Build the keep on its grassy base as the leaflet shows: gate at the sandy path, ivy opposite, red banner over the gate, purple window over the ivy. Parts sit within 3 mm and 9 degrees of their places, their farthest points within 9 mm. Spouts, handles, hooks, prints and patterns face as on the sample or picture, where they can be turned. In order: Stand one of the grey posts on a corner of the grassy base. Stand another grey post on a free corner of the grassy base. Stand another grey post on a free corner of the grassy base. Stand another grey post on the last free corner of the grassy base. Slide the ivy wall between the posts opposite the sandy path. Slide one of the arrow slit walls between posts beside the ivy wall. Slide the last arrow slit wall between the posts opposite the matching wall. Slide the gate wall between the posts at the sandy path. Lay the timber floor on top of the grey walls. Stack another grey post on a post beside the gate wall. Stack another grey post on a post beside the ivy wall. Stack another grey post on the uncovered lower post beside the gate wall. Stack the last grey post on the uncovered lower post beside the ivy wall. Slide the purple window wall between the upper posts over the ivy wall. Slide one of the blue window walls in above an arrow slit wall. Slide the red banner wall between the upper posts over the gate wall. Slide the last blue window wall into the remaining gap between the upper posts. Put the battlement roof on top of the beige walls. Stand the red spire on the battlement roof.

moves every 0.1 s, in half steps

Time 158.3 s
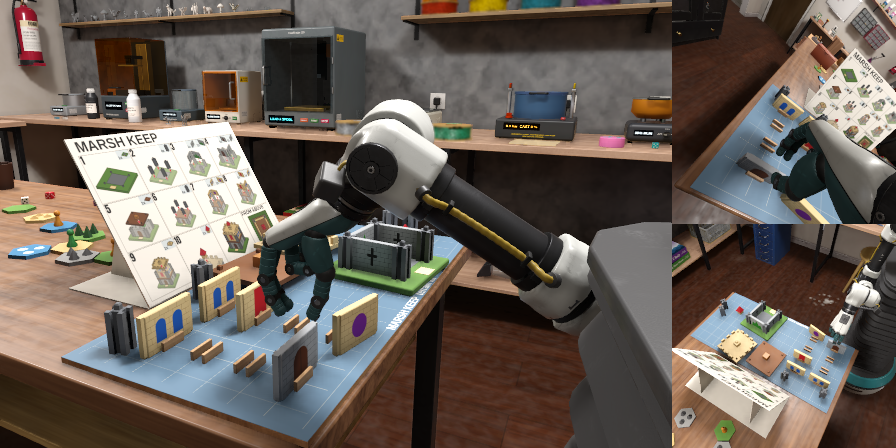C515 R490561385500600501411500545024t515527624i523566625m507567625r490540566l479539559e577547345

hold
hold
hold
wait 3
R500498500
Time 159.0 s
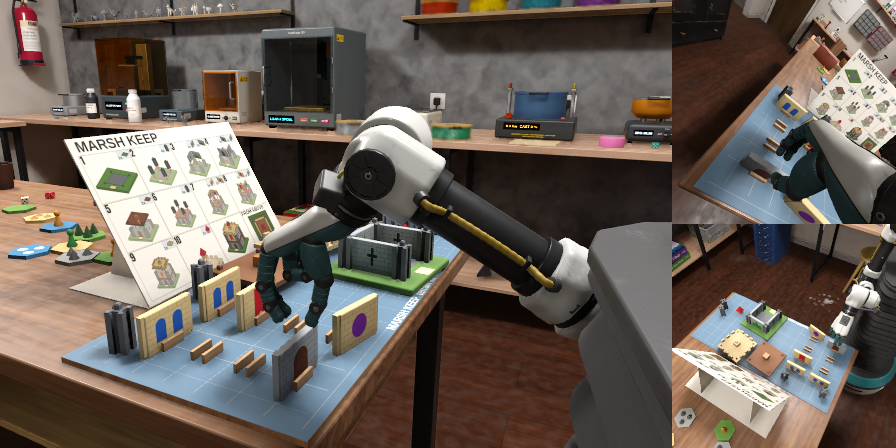C515 R490562384500600500410500545024t515527624i523566625m507567625r490540566l479539559e577547344

R498500499
hold
hold
R501496498
R501498498
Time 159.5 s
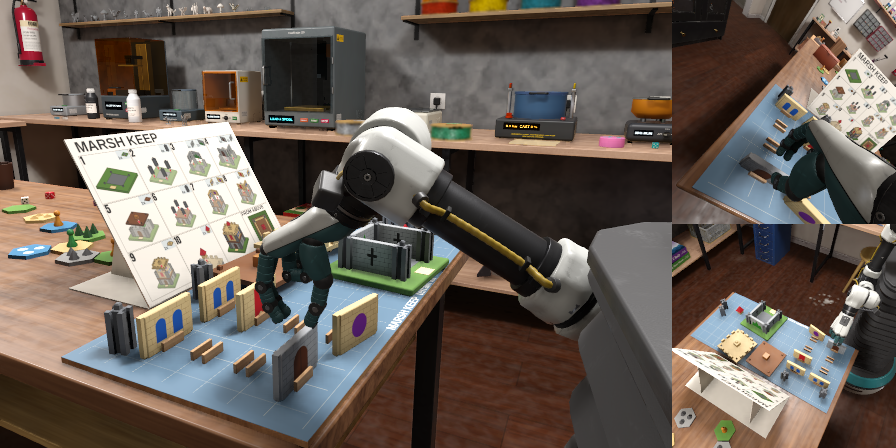C515 R489562385500600500411500545024t515527624i523566625m507567625r490540566l479539559e577547345

R501508498500498500500
R499522496
R499532496
R501536498
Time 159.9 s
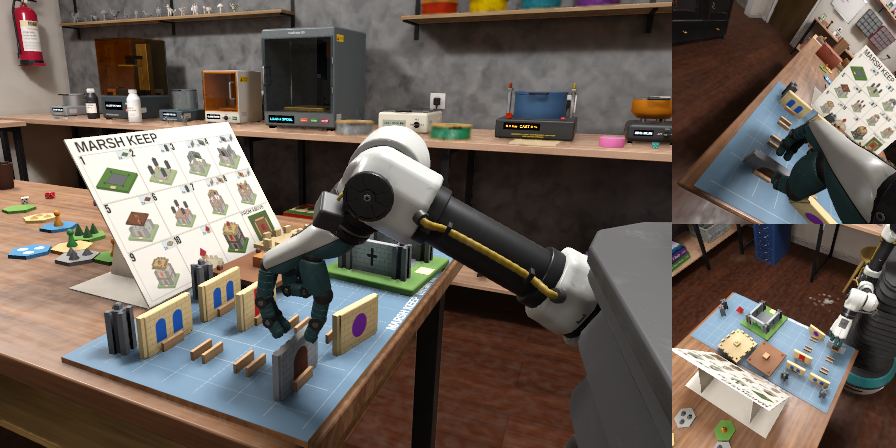C515 R489568384500600500410500544024t515527624i523566625m507567625r490540566l479539559e578547344

R501528498500500500500
R501516498
R501506498
hold
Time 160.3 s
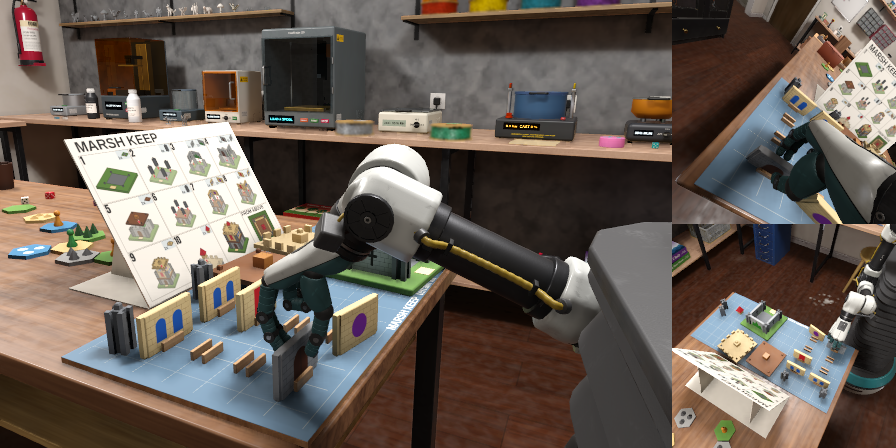C515 R489571384500600500410500544024t515527624i523566625m507567625r490540566l479539559e580547343

R499498498
hold
hold
hold
Rt500510500i501490500m500490500
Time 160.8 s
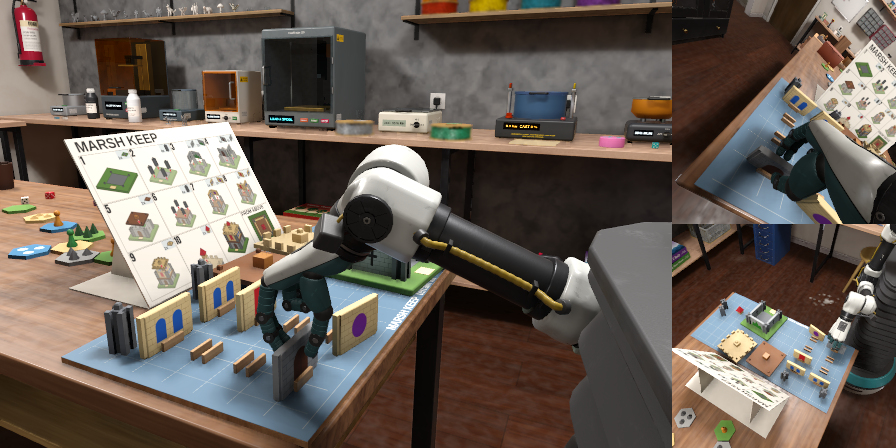C515 R489571384500600500410500544023t515528624i523566625m507566625r490540566l479539559e580547343

Rt501508499i500498500m499496499
Rt500503500i500498500m500496500
Rt500503500i500496500m500496500
Ri500496501m500496501
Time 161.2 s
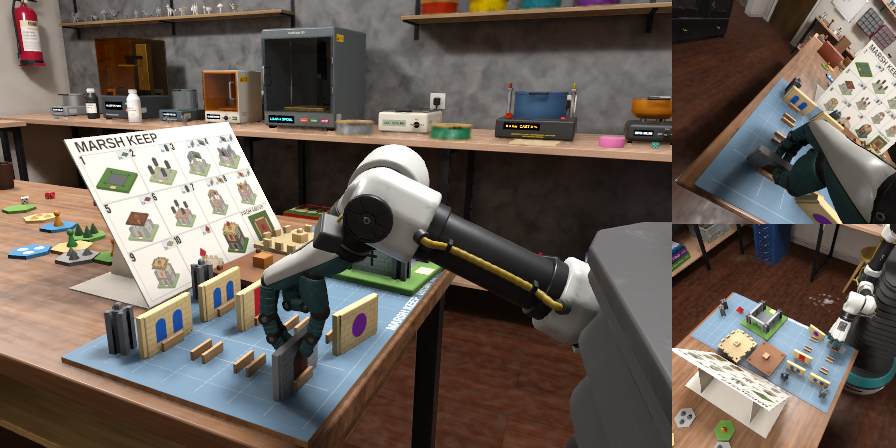C515 R489571384500600500410500544010t515534624i524560625m507559625r490540566l479539559e580547343

Ri500495500m500496500
Rt501508497i499497498m500496498r500500499l500500499
Rt502519493i498492496m499492495r500500497l501500498
R501486498t502521492i498492496m499491495l501500497
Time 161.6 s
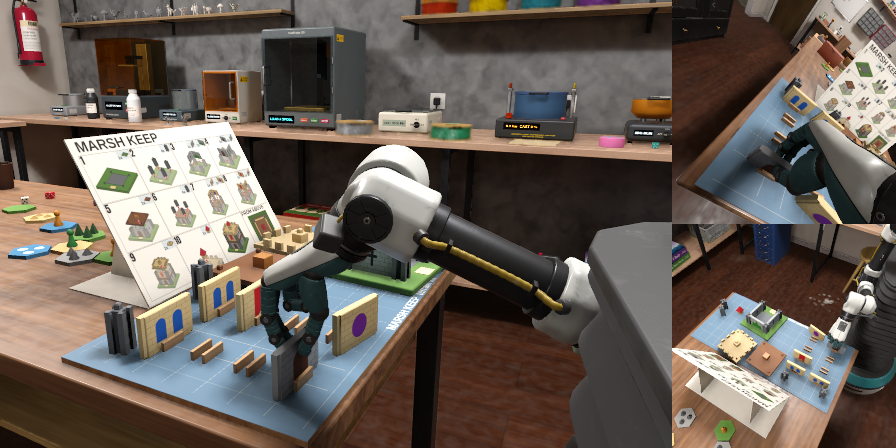C515 R489571384500600500410500544007t515536624i523558625m506558625r490540564l479539558e580547343

R501464498t502518493m499492496r500500497
R500438508502498499500t502519493i499491497m500490496r500500497l501500497
R499416525506496495500r500500497
R499406539509496497500i499490497r500500497l500501498
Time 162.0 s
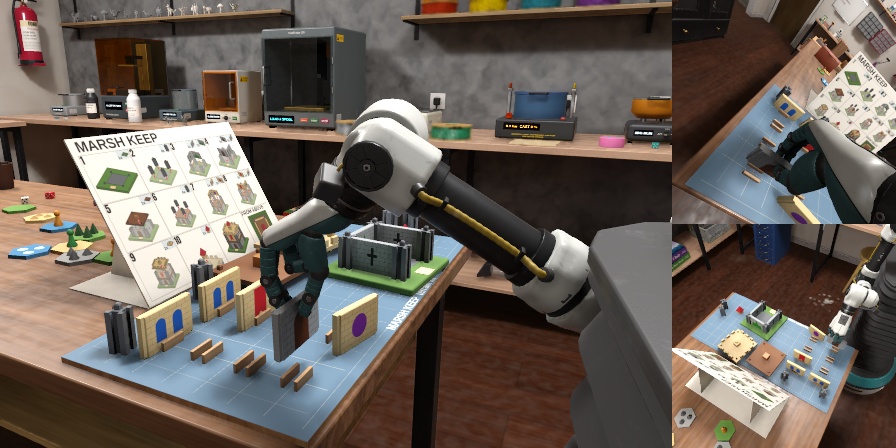C515 R489558388502600503409500542006t515537624i524558625m507558625r490540561l479539555e576547348

R500408550509494497500i498491497r500500497l500500498
R501424546509494497500t501517493i498492497m499491495l500500498
R499440537507496496500t501515494r500501498l500501498
R500460521505498497500t501514495i499493498m499492496
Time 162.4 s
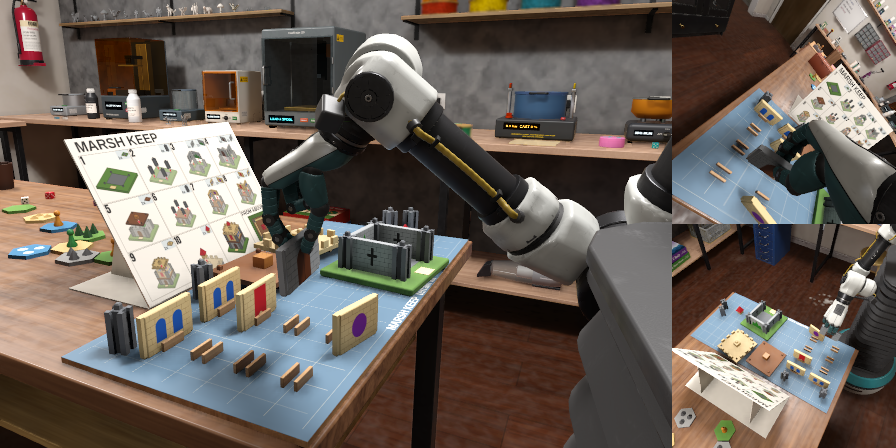C515 R490543398504600509408500539006t515536624i523558625m507557625r491540558l479540552e572542365

R500480506
R501492498t501516495r499501499l500501499
hold
hold
Rt501514495m499493497r500501499l500501499 B500498499
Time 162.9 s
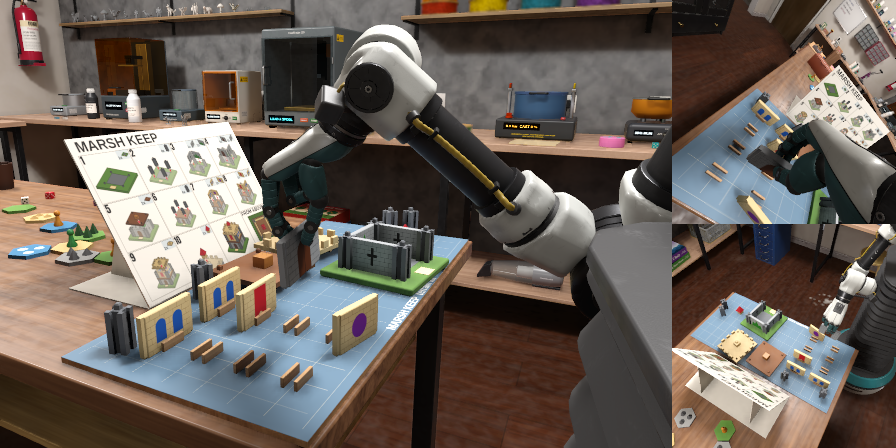C515 R490542398504599509408500539007t515536624i524558625m507558625r490541557l478541551e572541367

Rt501513496i499494498 B499492497
Rt500512496i499495498m499494497r500502499 B498484494
Rt500511496 B498476491
B497469487
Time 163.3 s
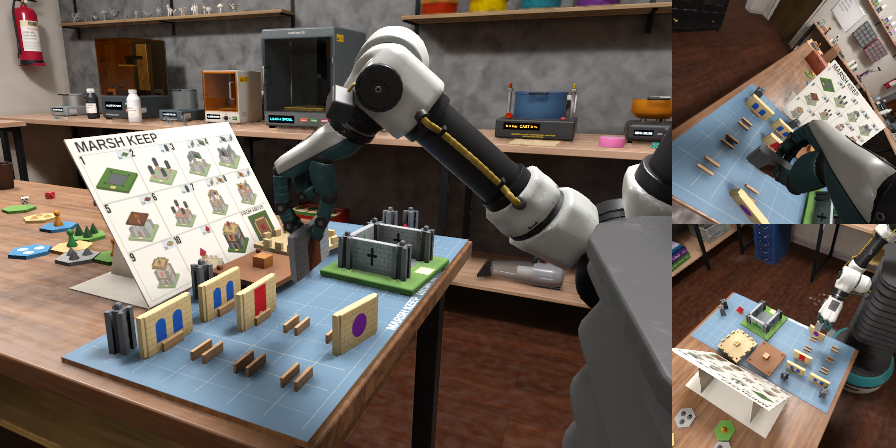C515 R494542405504599510409500541007t515536624i523558625m506558625r490543556l478542551e576540374

B496464485
B495459483
Rt501513496i499494498m499493497 B495455482
Rt501514495 B495453481
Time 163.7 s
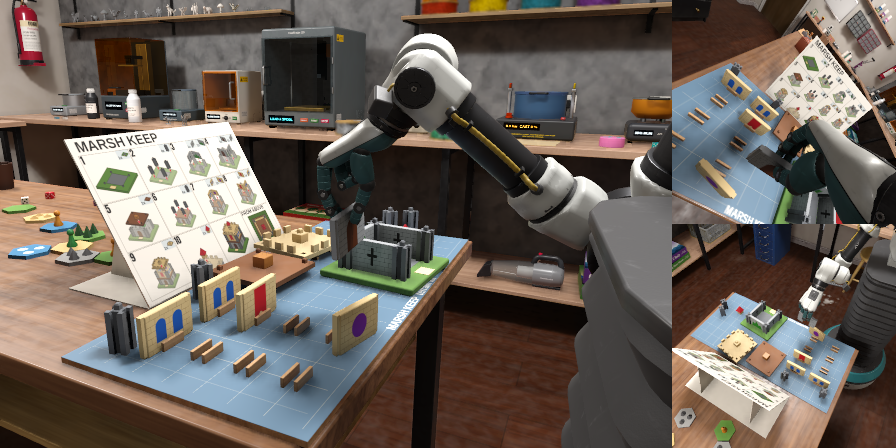C515 R507542426505599509411500545007t515536624i523558625m506558625r490543556l478542551e588540390

Rt501515495i499493498m499492497 B495453481
B495453481
B495455482
B495460484
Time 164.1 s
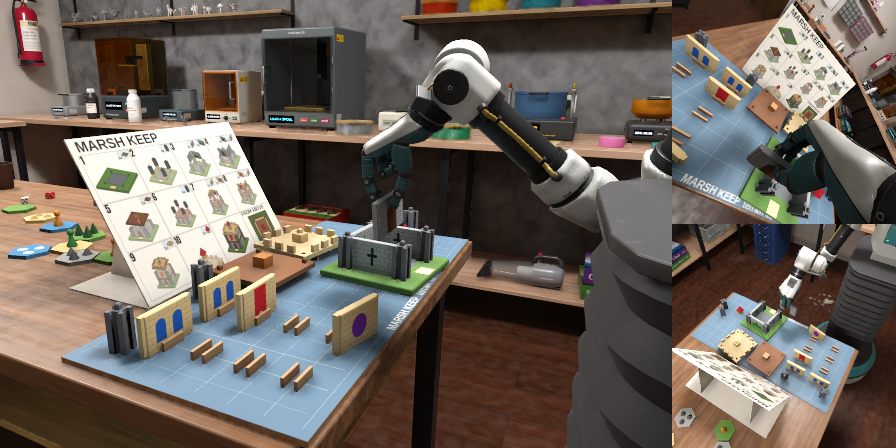C515 R524543449505599509413500550007t515536624i524558625m506558626r490543556l478542551e601541407

Rt500513496 B496465486
Rt500512496i499494498m500493497 B497471488
B498479491
Rt500512496i499495498m500494497 B499486494
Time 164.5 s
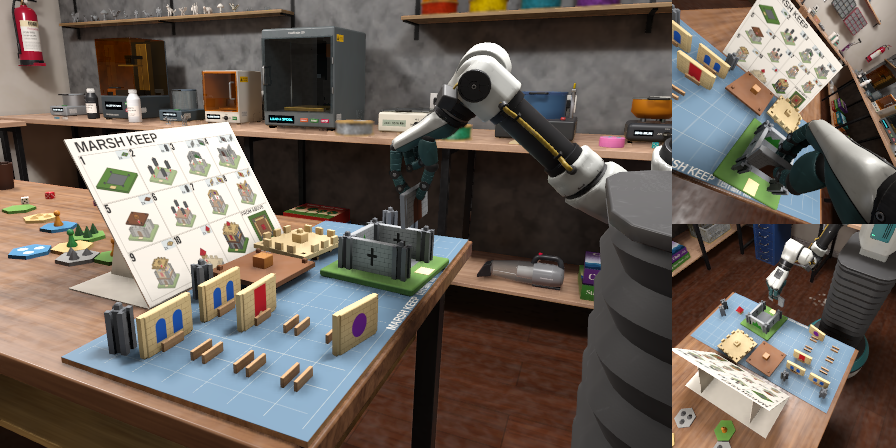C515 R535542462505599508415500553007t515536624i524558625m506558626r490543556l478542551e610541417

Rt500511496
hold
hold
R499496498t501512496
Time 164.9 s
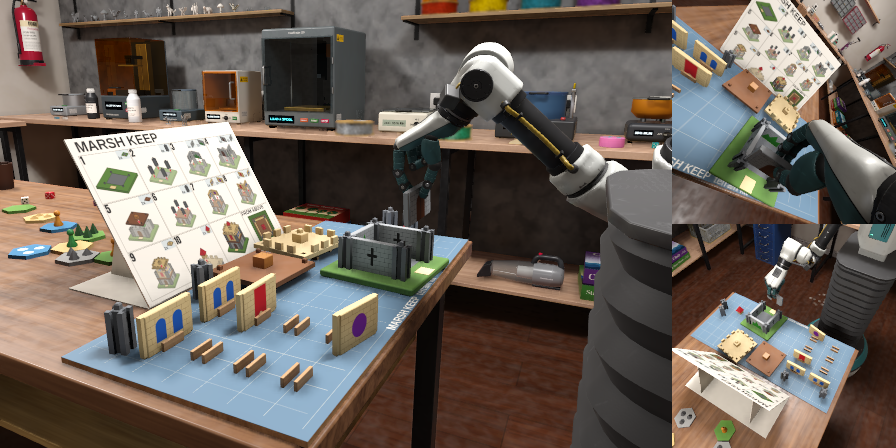C515 R536542463506599509416500554007t514536624i523558625m506558626r490543556l478542551e611541418

Rt501513496i499494498m500493497
Rt501514495m500493496
hold
hold
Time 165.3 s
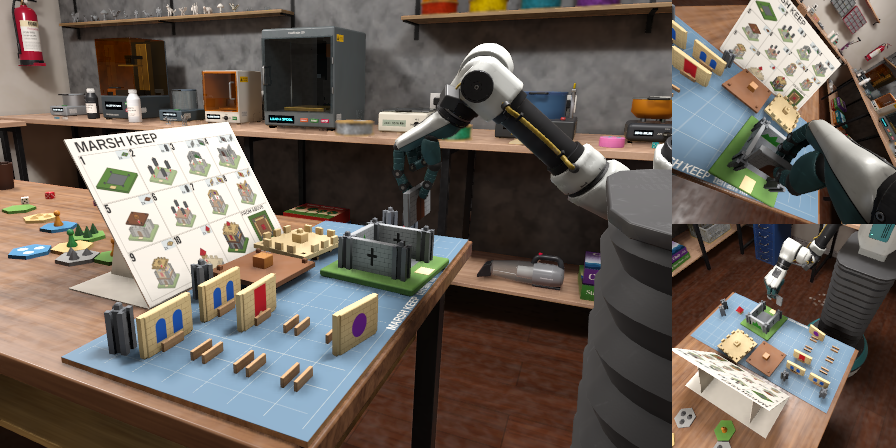C515 R536543464506599508416500554007t515536624i523558625m506558625r490543556l478542551e612541419

hold
R501504511502498499500m499492497
R501514523505498497500t501515495m499492496
R501524523505498497500i499493498
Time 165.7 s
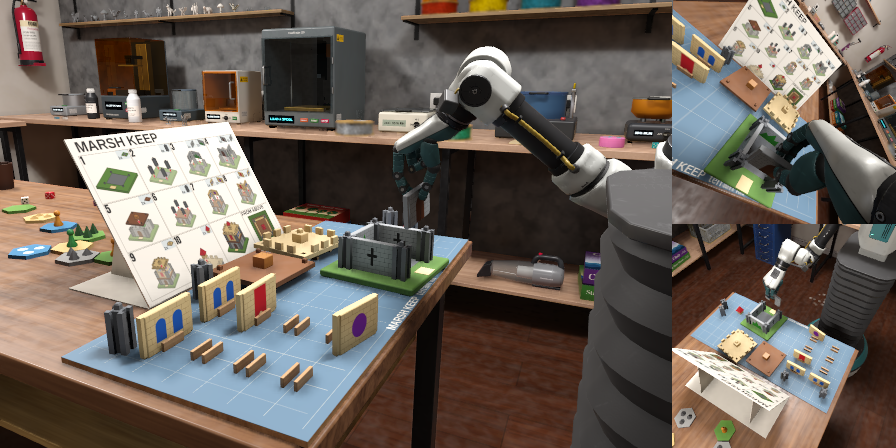C515 R536544466507599510415500553007t515536624i523558625m506558625r490543556l478542551e613540421

R500524513504498499500
R501516502502498499500
hold
R499496498
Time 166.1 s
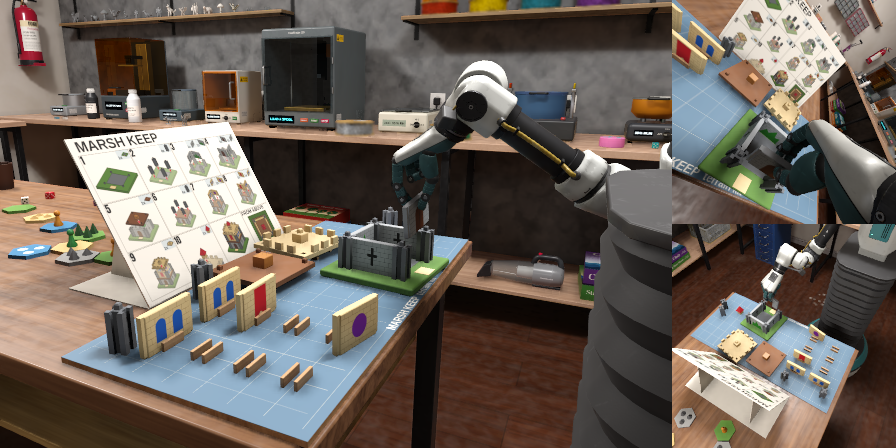C515 R536549468508599512414500552007t515536624i523558625m506558625r490543556l478542551e615540420

Rt500514496i499494498m500493497
hold
hold
Rt500512496
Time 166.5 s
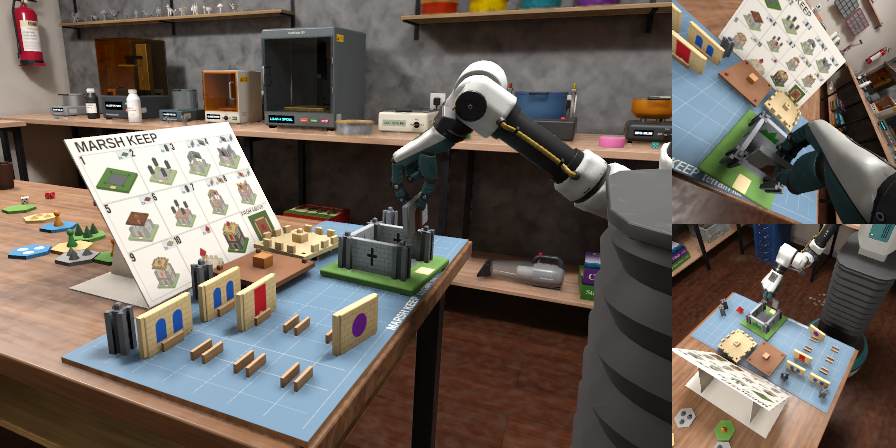C515 R536549469507599512415500552007t514536624i523558626m506558625r490543556l478542551e615540420

Rt500511496i499495498m500493497
Rt500510496i499496498m500494497
Rt500509497
Ri500496499
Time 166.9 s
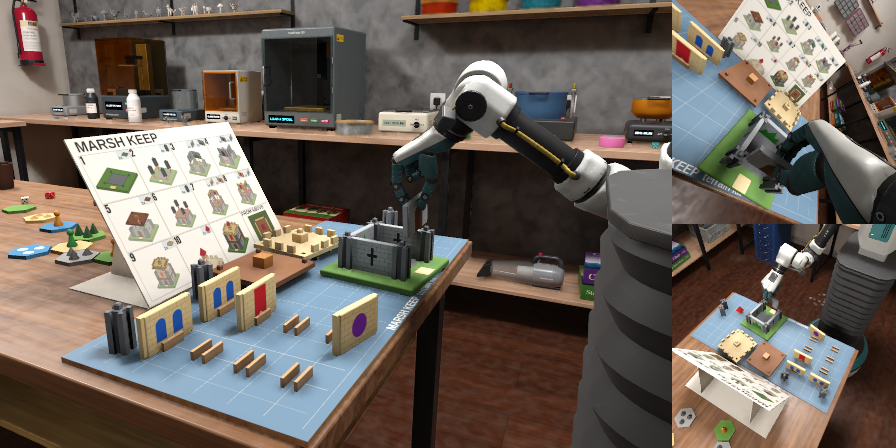C515 R536549469507599512415500552007t514535624i523558625m506558625r490543556l478542551e615540420

R499502498501500502500t501513496i500495499m499493497
R499510498t501514495i499494498m499492496
R501512496
R499510496t501513496
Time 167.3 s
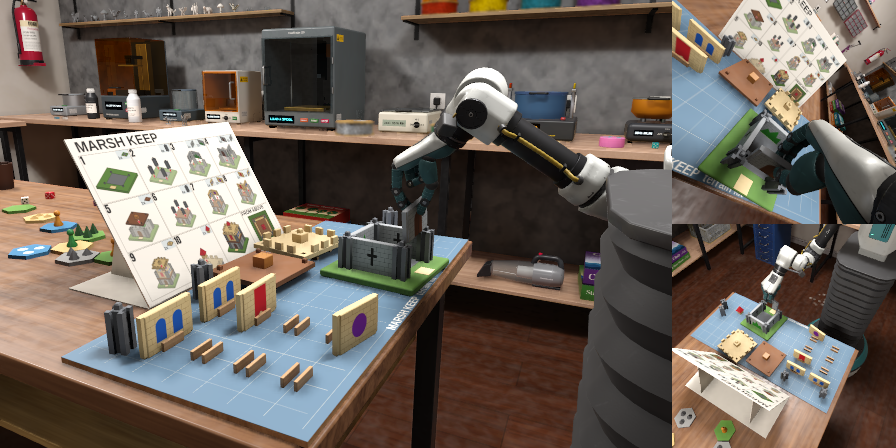C515 R536551469506599512415499552007t514536624i523558625m506558625r490543556l478542551e616541419

R499508496
R499506498
R499502496499500502500
hold
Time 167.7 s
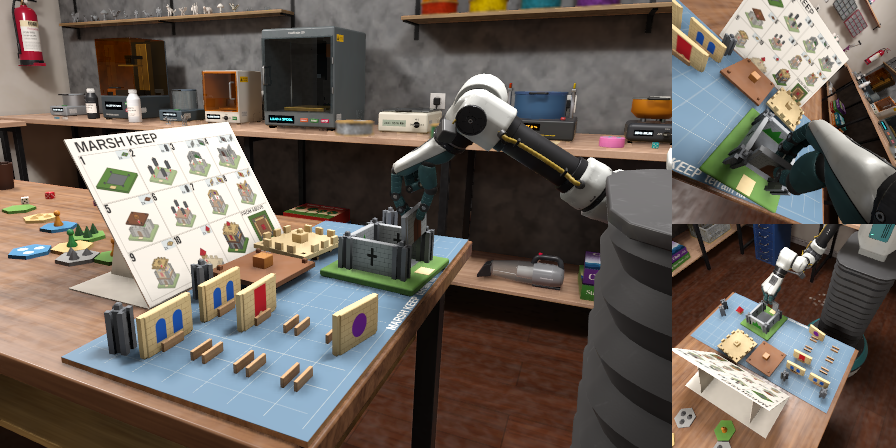C515 R536553468506599512415499552007t514536624i523558625m506558625r490543556l478542551e617541418

R501496498495500503500
R500496500493500504500
R503500503492500506500
R505500506489500507500
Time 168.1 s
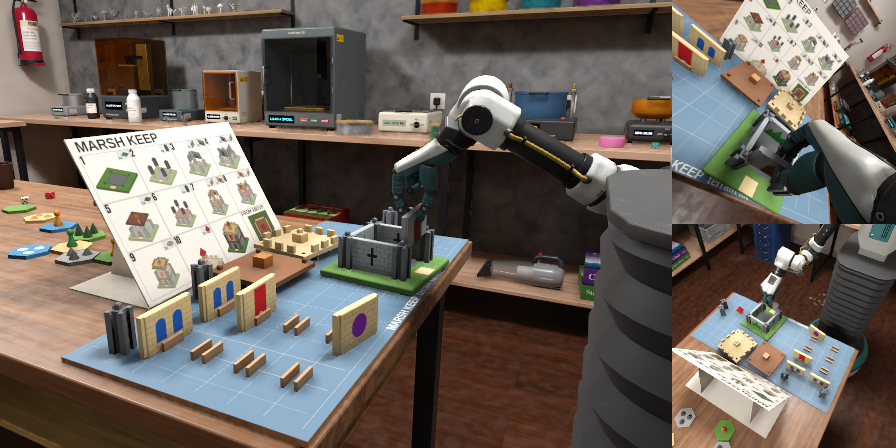C515 R536554469502600506415499552007t514536624i523558625m506557625r490543556l478542551e621539421

R505502506489500507500
R503506505490500505500
R502516501494500505500
R501528498
